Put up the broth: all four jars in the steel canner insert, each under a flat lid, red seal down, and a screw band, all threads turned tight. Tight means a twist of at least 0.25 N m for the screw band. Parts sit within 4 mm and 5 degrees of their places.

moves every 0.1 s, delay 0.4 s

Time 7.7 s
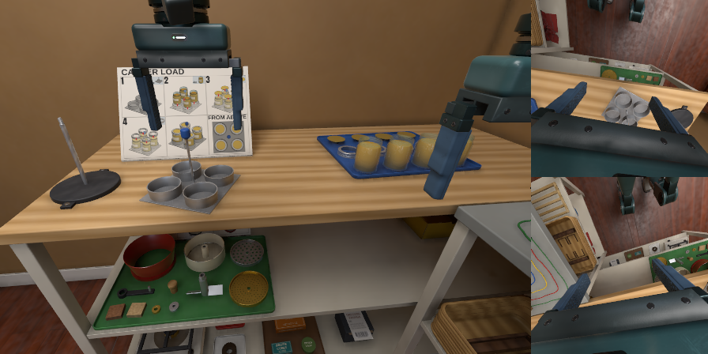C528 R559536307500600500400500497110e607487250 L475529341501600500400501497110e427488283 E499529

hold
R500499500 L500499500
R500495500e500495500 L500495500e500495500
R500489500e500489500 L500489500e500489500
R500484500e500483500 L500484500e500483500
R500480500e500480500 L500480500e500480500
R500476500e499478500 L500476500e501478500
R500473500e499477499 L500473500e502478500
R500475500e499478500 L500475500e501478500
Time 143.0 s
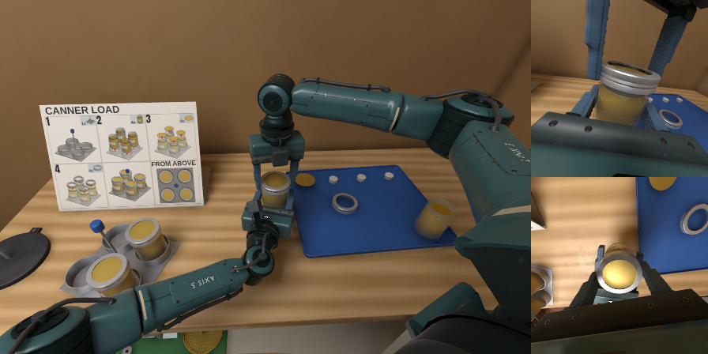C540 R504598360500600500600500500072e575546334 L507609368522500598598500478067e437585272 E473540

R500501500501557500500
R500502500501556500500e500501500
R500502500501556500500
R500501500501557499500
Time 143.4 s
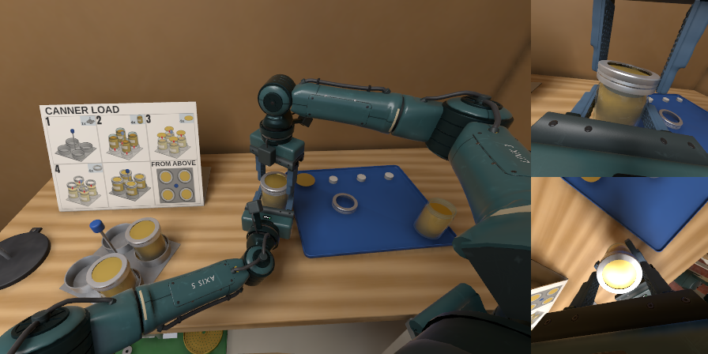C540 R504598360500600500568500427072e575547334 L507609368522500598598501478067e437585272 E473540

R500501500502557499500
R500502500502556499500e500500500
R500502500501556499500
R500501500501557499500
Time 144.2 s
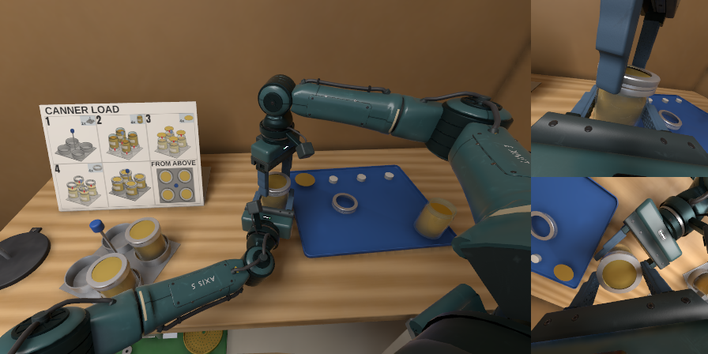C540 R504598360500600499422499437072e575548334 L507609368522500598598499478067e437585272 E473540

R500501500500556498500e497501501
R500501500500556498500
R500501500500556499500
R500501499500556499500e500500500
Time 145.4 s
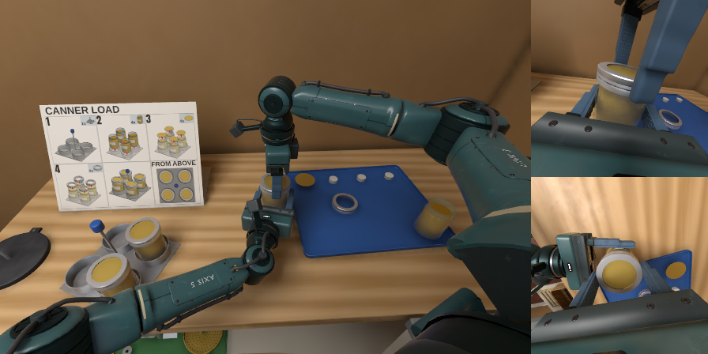C540 R504599360500600500499500600072e575549334 L507609368522501598598499478067e437585272 E473540

hold
hold
hold
R500499499500500500500
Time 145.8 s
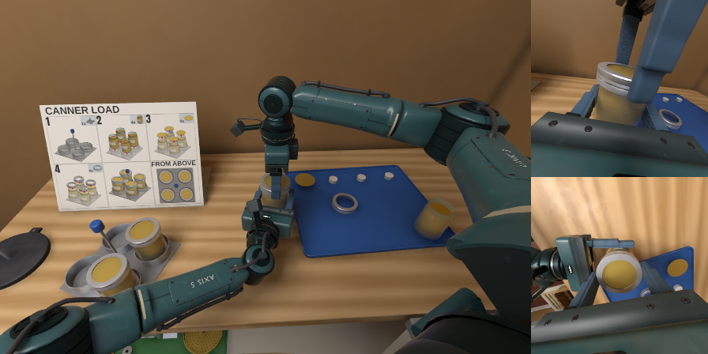C540 R504599360500600500500500600072e575549334 L507609368522501598598499478067e437585272 E473540

hold
hold
hold
R501500500500478500500
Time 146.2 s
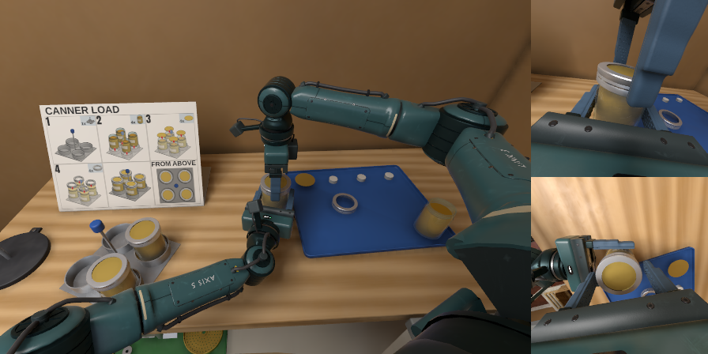C540 R504599360500600500500500600082e575549334 L507609368522500598598500478067e437585272 E473540

R501500500500456500500e501496500
R501500500500447501500
R500499500500447501500
R500499499500447500500
R500499499500446500500
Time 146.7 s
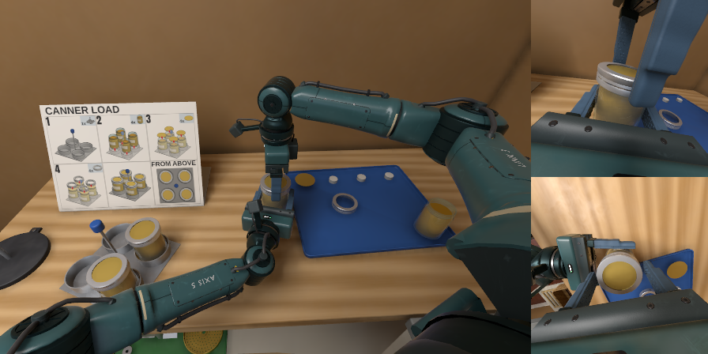C540 R504599360500600500479500598082e575549334 L507609368522500598598500478067e437585272 E473540

R500500499499446500500e501497500
R500500500499447500500
R501500500500447501500
R501500500500446501500
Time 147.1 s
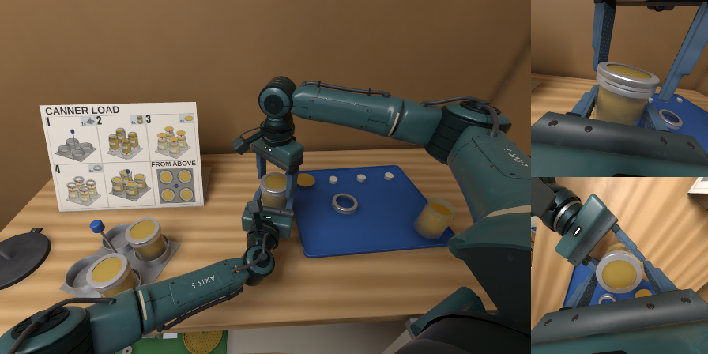C540 R504599360500600500416500554082e575549334 L507609368521500598598500479067e437585272 E473540

R501500500500446500500
R500500499500447500500e498497501
R500500499500447500500
R501499500500447501500
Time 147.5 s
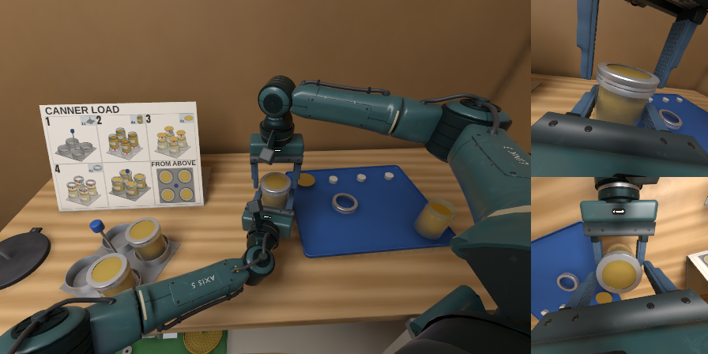C540 R504599360499600500402499479082e576548334 L507609368521500598598500479067e437585272 E473540

R500499500500447501500
R500499499500450500500e501497500
R500500499500468500500
R500500500500488500500
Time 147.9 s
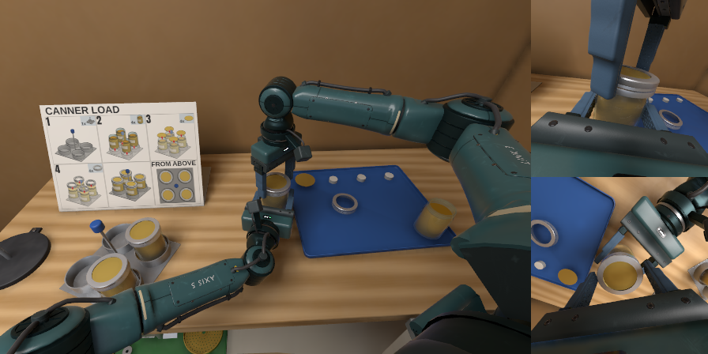C540 R504599360500600500446500416082e576548334 L507609368521500598598500479067e437585272 E473540

R500500500
hold
R500500500500500500460
R500500500500500500460
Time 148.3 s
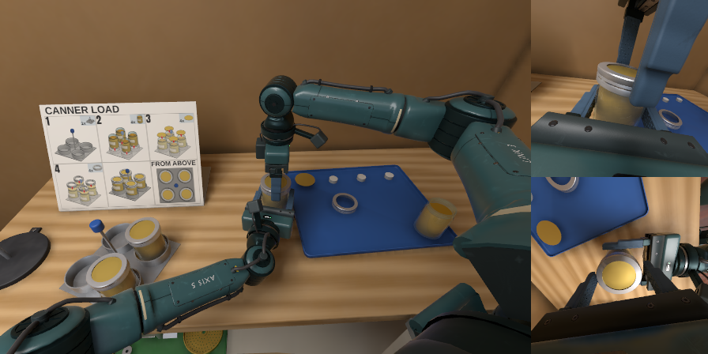C540 R504598360500600500500500400082e576547334 L507609368521500598598500479067e437585272 E473540

R500500500500500500460
R500500499500500500490
R500500499500500500490
R500500499500500500490
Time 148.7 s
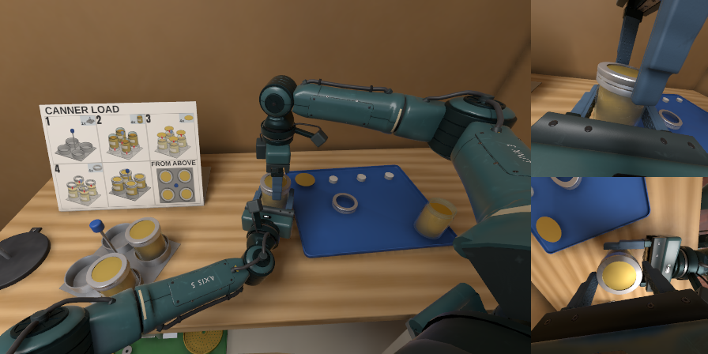C540 R504598360500600500501500400072e576547334 L507609368522500598598500478067e437585272 E473540

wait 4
R500500499500522500500
R500500499500543500500
R500500500500551500500
R500500500500552499500e500500500
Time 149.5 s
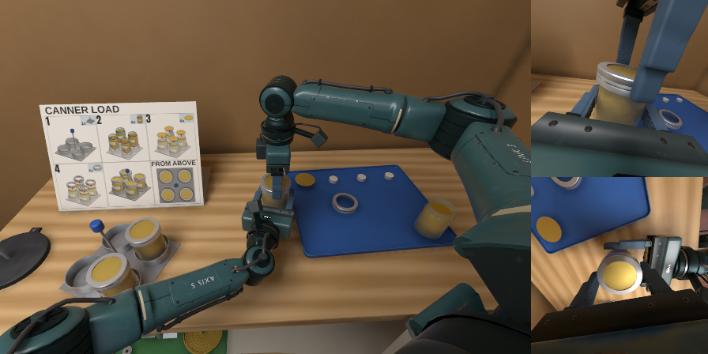C540 R504598360500600500501500400072e576547334 L507609368522500598598500478067e437585272 E473540

R500500500500552499500
R500500500500552499500
R501500500500552499500e500500500
R501500500501552499500
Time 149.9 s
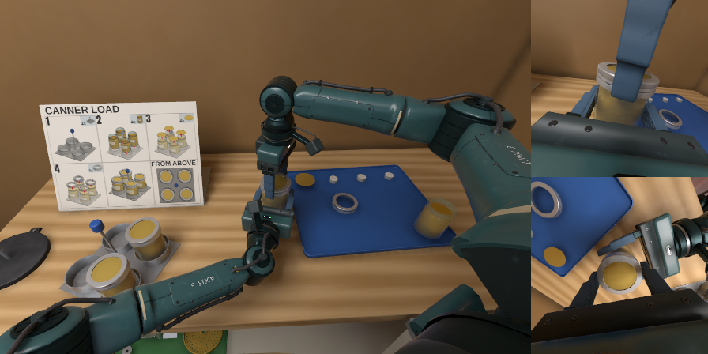C540 R504598360500600500445500416072e576548334 L507609368522500598598500478067e437585272 E473540

R501500500501552499500
R501501501500553499500
R501500501500553499500e500500500
R501500501501549498500
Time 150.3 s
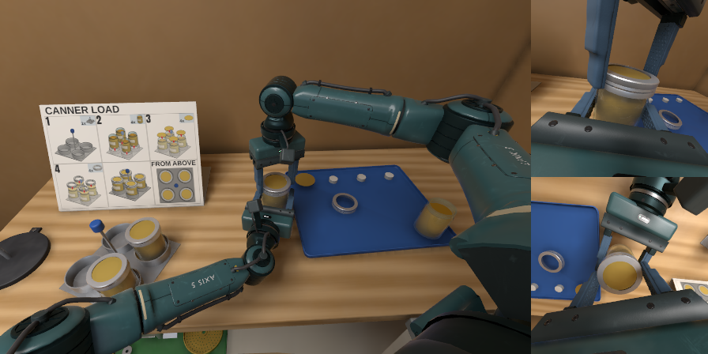C540 R504599360499600499403499477072e576548334 L507609368522500598598500478067e437585272 E473540

R502500500501531498500
R502500500500512499500
hold
hold
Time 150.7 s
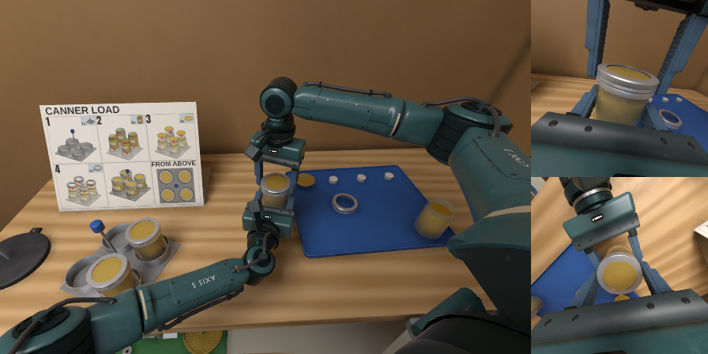C540 R504599360499600500414499551072e576549334 L507609368522500598598500478067e437585272 E473540

B501501500
B502505497
B504512493
B507519490
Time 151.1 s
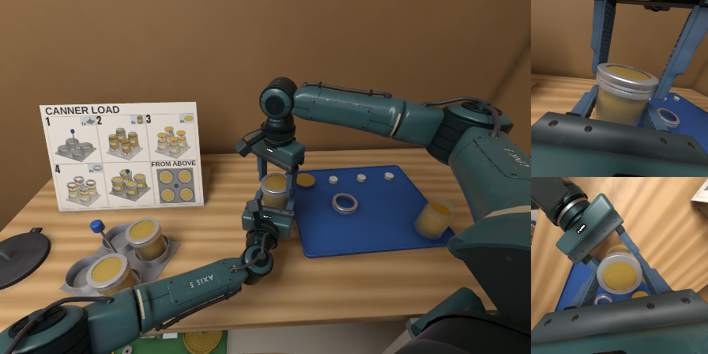C540 R504599360499600500423499564072e576549334 L508609368524501597597500476067e436585272 E473540

R500499500 B509525487
B511529484
B512532482
B513534481
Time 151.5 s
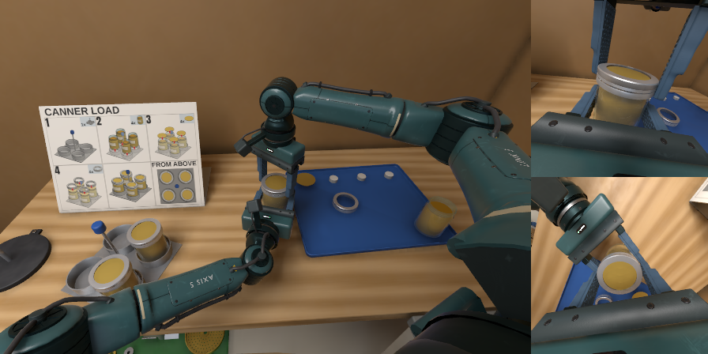C540 R504599360499600500423499564072e575549334 L507609368524501597597500476067e436585272 E473540

B513535480
B513535481
B512533482
B511530483
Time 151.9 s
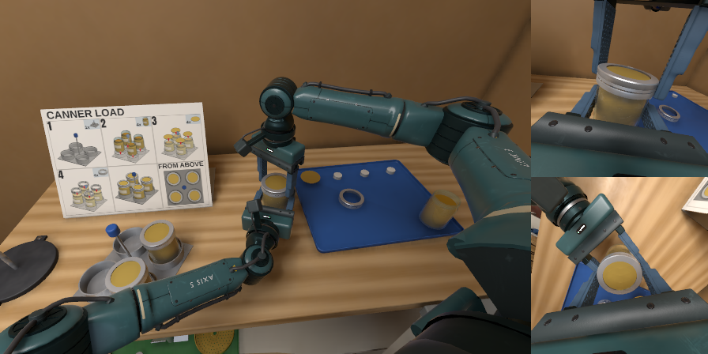C540 R504599360499600500423499564072e576549334 L507609368524501597597500476067e436585272 E473540

B509526485
B507521488
B505515492
B503509495
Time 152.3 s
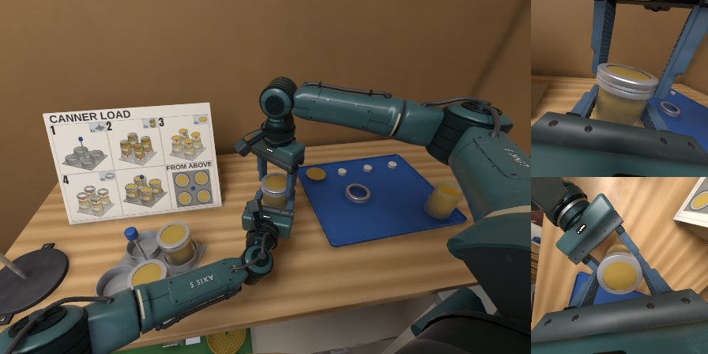C540 R504599360499600500423499564072e576549334 L508609368524501597597500476067e437585272 E473540

hold
hold
hold
hold
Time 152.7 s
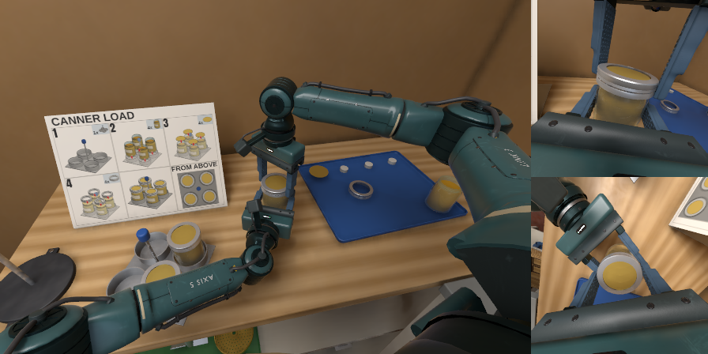C540 R504599360499600500424499564072e576549334 L508609368524501597597500476067e437585272 E473540

hold
R500500500500500500500 L500500500500500500527
hold
hold
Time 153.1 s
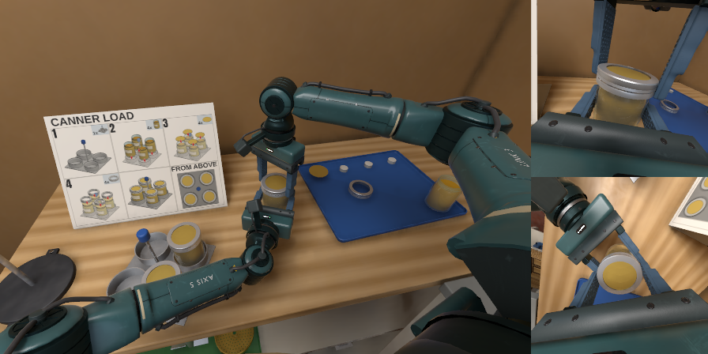C540 R504599360499600500424499564072e576549334 L507609368524501597597500476067e436585272 E473540

hold
hold
hold
hold
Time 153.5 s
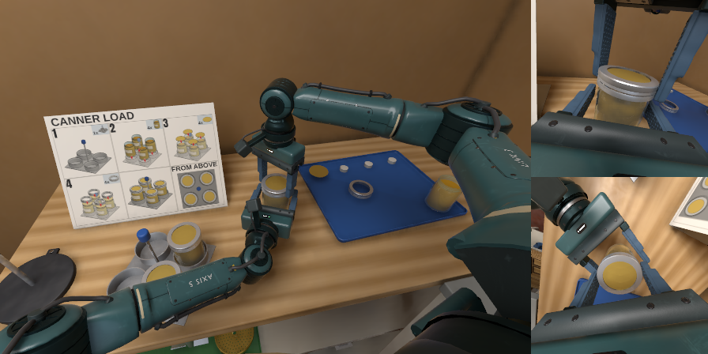C540 R504600360499600500424499565072e576549334 L507609368524501597597500476090e436585272 E473540

hold
R500481499
R499464500
R497451501500498500500
R492451503499495500500
R476466511500491500500
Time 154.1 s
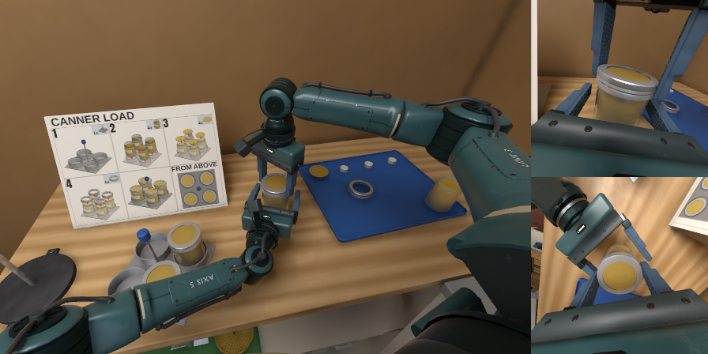C540 R504599360499600500424500564072e576548334 L507609368524501597597500476094e437585272 E473540

R459486518500488500500
R450500521500486500500e447495511
R450506522501485500500e446494505
R451508520501484500500
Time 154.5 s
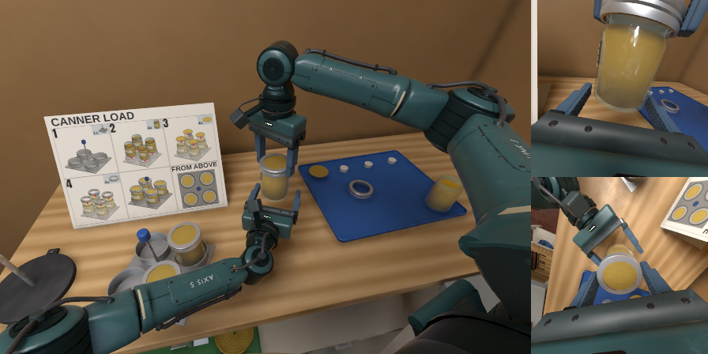C540 R502580361499600499420500561072e569542337 L507609368524501597597500476094e437585272 E473540

R450509518501483500500
R448510511501482501500
R447510502501481501500
R450510489501481500500
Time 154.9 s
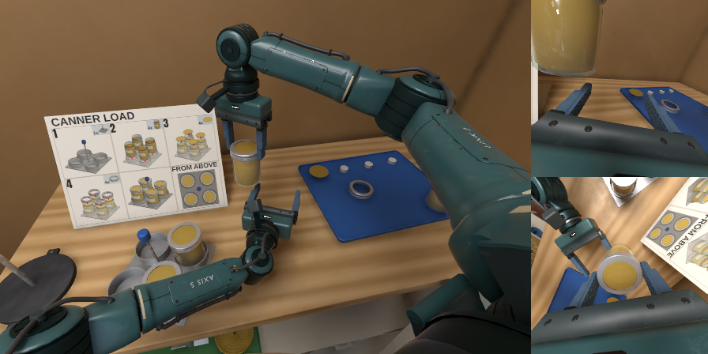C540 R481580369500600499410501543072e546540339 L507609368524501597597500476094e437585272 E473540

R453510478501482500500
R459510468501482500500
R464509461500483501500e479502492
R467508457500484501500
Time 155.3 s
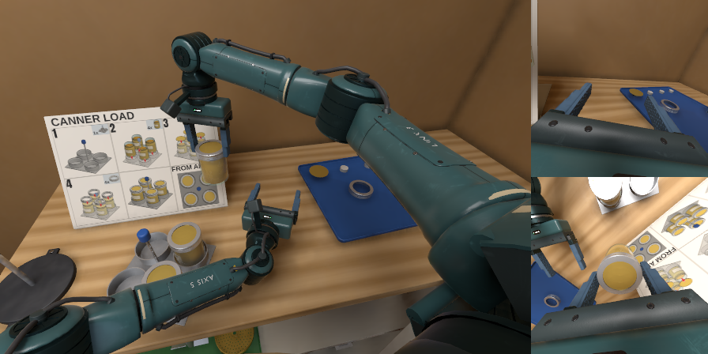C540 R459584372500600499402500517072e522540335 L507609368524501597597500476094e437585272 E473540

R469509456500485500500
R470513457500486500500
R473517460500488500500
R481519471500491500500
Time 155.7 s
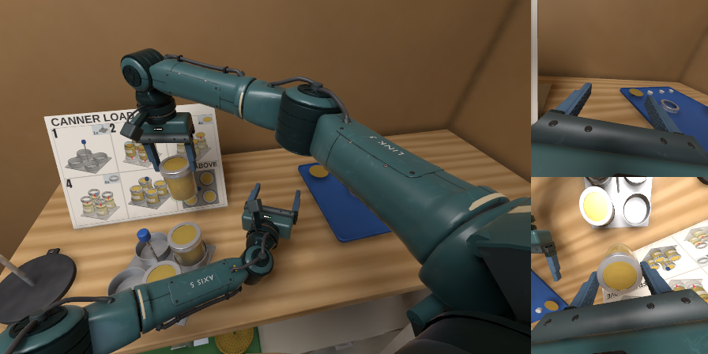C540 R443588358500600500400500492072e512542330 L508609368524501597597500476094e437585272 E473540

R489520483499495500500
R496513493
hold
R500498500
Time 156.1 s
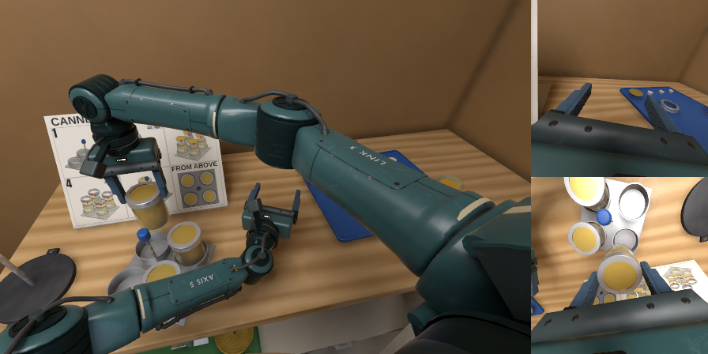C540 R431595340500600501404501473072e504546326 L507609368524501597597500476094e437585272 E473540

hold
hold
hold
hold
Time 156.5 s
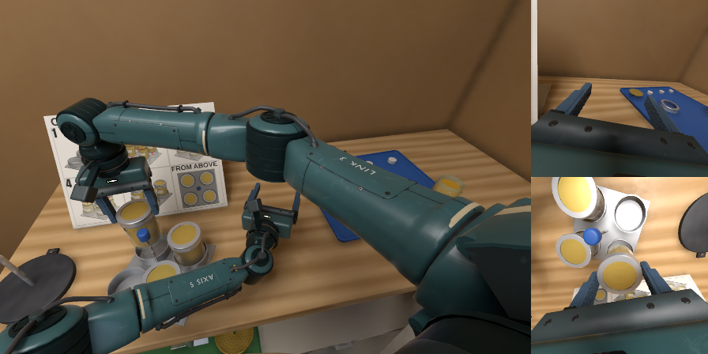C540 R429600337500600500405500470072e503548325 L507609368524501597597500476094e436585272 E473540

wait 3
R500511500
R500523500501500501500
R500526499
R501521499
R500516499e499505498
R500513500
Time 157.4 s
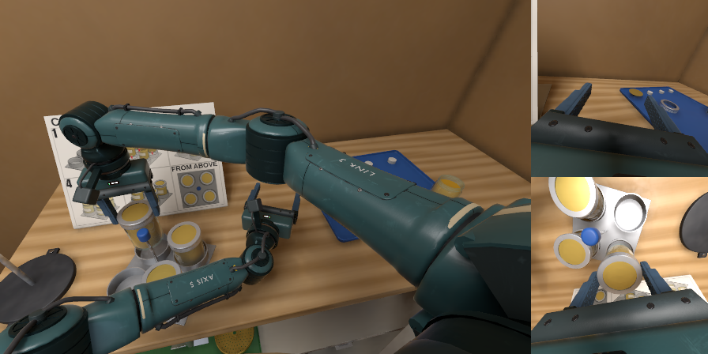C540 R429604338500600500405500470072e503551324 L507609368524501597597500476094e437585272 E473540

R500509500
R500508499
R500504500
hold
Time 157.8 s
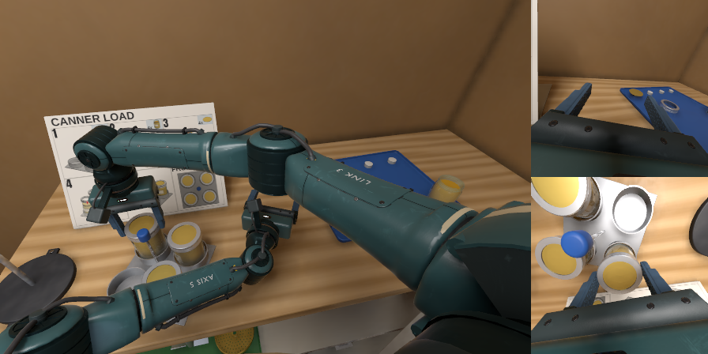C540 R429613338499600501405500470072e503555324 L507609368524501597597500476094e437585272 E473540

hold
R501503500500500500513
hold
hold
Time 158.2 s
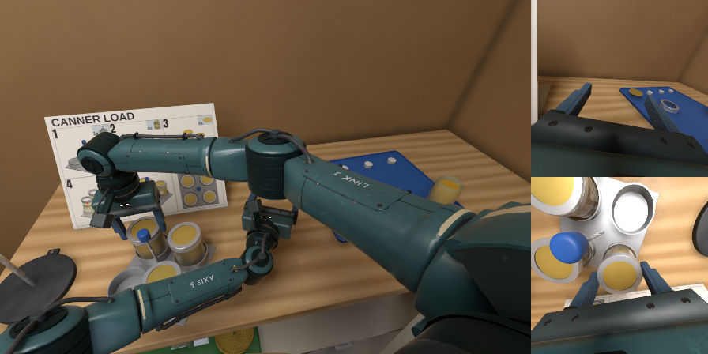C540 R429615338499600501405500470072e503556324 L507609368524501597597500476094e437585272 E473540

hold
hold
hold
R500483500500499499496
R502467501
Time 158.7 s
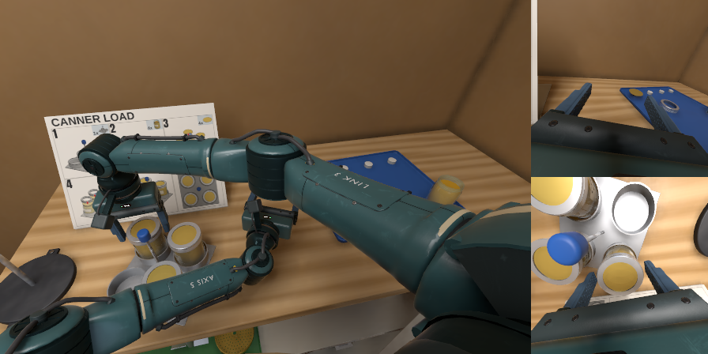C540 R429615338499600501405500470085e503556324 L507609368524501597597500476094e437585272 E473540

R511461504500495500500
R524466509500491500500
R537477515500488500500e538487523
R546489517499487500500
R551497518499487500500
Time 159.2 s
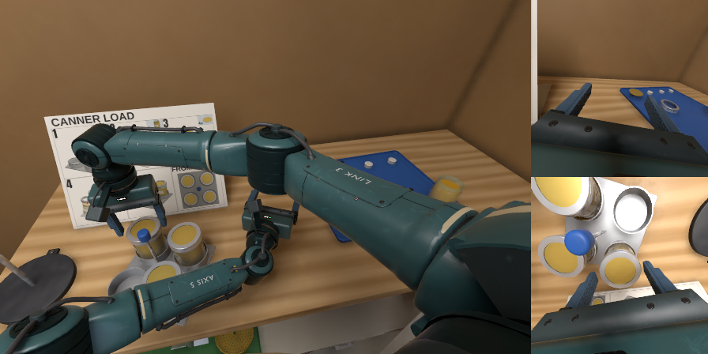C540 R430606338500600501405500469081e506551326 L508609368524501597597500476094e437585272 E473540

R552499518499486500500 L500499500
R552500518499484499500
R551500518500484499500
R550500519500484500500e548498504
